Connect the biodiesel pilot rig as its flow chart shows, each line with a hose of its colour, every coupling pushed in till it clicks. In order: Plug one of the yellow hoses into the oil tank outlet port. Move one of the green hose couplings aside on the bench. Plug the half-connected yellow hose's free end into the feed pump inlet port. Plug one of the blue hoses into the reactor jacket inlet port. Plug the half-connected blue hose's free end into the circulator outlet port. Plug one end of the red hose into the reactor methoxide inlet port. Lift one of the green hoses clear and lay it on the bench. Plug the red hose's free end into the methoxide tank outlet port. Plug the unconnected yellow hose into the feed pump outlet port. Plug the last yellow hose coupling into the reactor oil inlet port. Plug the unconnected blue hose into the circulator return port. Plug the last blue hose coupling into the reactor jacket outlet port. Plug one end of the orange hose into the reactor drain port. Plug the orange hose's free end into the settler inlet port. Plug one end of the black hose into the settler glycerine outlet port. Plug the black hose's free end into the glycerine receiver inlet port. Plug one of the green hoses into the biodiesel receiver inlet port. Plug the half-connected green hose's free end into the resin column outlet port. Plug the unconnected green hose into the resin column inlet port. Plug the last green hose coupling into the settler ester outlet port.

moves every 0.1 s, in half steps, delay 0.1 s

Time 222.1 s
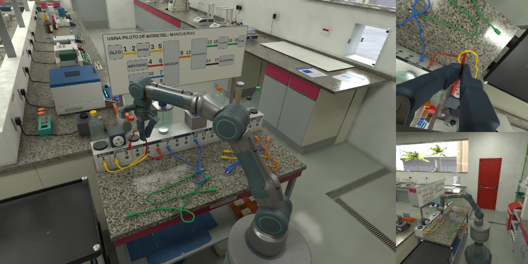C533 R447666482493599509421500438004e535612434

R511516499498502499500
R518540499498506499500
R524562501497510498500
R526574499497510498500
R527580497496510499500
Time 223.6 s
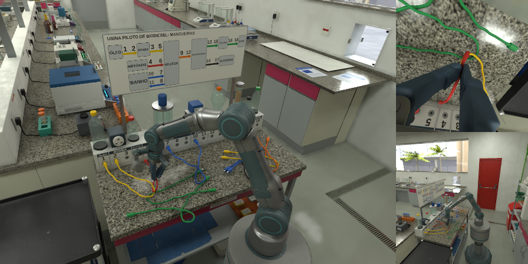C533 R459718470492600502412494453004e539609431

R513562466498502504500
R511546474498502504500
R509530482
R505514491
R502504496
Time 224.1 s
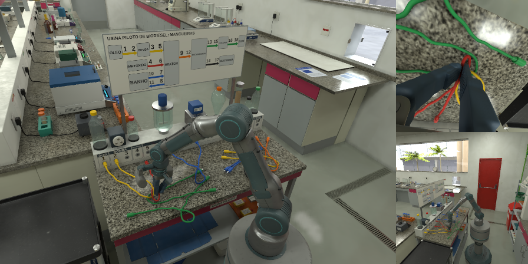C533 R462732462489599500411490455004e537610431

hold
hold
R501498498500500500522
R499498497
R497496496
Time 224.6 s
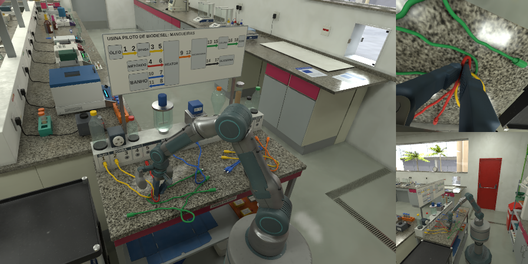C533 R462733462489599500411490455004e536610431

R497492496
hold
hold
hold
R501474498
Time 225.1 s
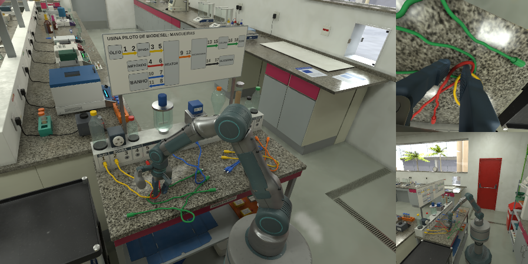C533 R461733461489599500411490455026e536610430

R501452503
R494442520499500502500
R485448542499498502500
R471462573498496504500
R462476598498496504500
